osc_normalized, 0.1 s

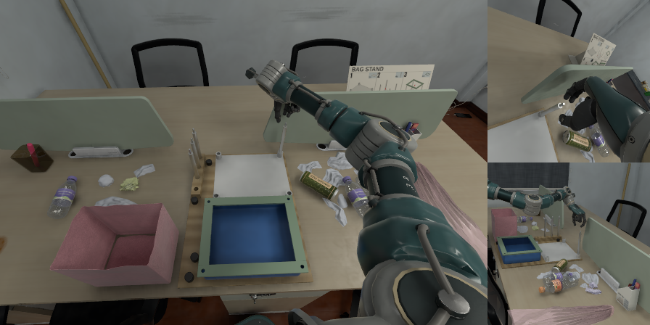R 650 -430 995, 0 -3 -100, 37 -93 2, 33, tips 15 23 125, 24 71 126, 7 71 126, -10 41 66, -22 40 59. Base. Head -24 49. Camera 126 -37 1469, 60 -26 -76, -41 -91 0

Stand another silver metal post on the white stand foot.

[0.005, 0.071, 0.001, -0.001, -0.001, 0.115, 0.32, 0.000, 0.000, 0.000, 0.000, 0.000, 0.000, 0.000, 0.000, 0.000, 0.000, 0.000, 0.000, 0.000, 0.000, 0.000, 0.000, 0.000, 0.000, 0.000, 0.000]
